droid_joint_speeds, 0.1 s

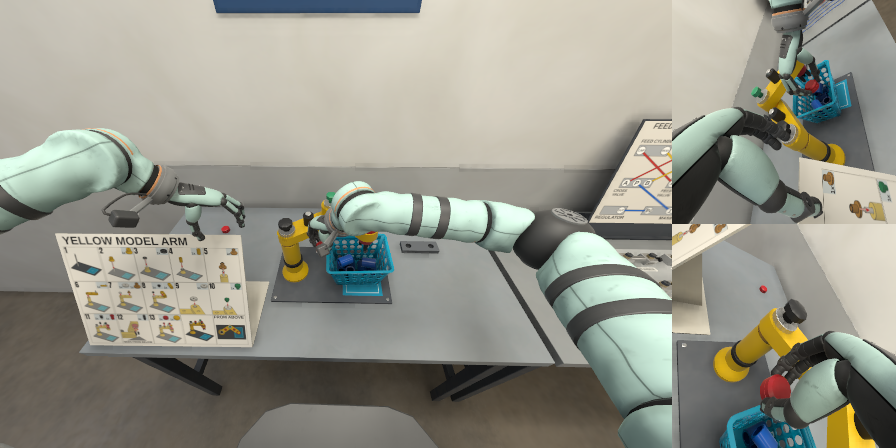R joints 79 34 -69 104 76 -77 72, 467 49 213, -1 1 -100, 77 64 0, 22, tips 13 23 104, 21 57 105, 5 59 105. L joints 55 86 -38 118 123 -71 9, 431 248 307, 0 1 -100, -57 82 0, 64, tips 13 -1 104, 20 -78 106, 5 -78 106. Torso joints 300. Base. Head 2 40. Camera 115 4 632, 72 2 -70, 3 -100 0

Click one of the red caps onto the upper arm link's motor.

[0.40, -0.30, 0.13, -0.79, 0.38, -0.13, -0.06, 0.92, 0.003, 0.020, -0.020, -0.005, -0.011, -0.005, 0.000, -0.010, -0.005, 0.00, 0.00, 0.00, 0.00, 0.00, 0.00, 0.00, 0.20, 0.000, 0.000, 0.000, 0.000, 0.000, 0.000, 0.000, 0.000, 0.000, 0.000, 0.000, 0.000, 0.00, 0.00, 0.00]
